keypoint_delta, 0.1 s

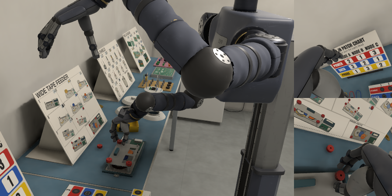R -63 649 1240, -1 100 -1, -75 0 66, 26, tips 14 26 124, 24 67 126, 6 67 125, -10 40 66, -21 39 60. L -167 196 801, 0 100 0, 99 0 10, 96, tips 15 12 123, 21 -106 124, 4 -106 125, -13 -107 122, -28 -104 102. Base. Camera 699, 3 35 94, 100 -7 0

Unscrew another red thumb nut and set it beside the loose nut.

R499500497492500498513500505t501500500i500500500m500500500r500500500l500500500 L500500500499501501499500501 B500500500
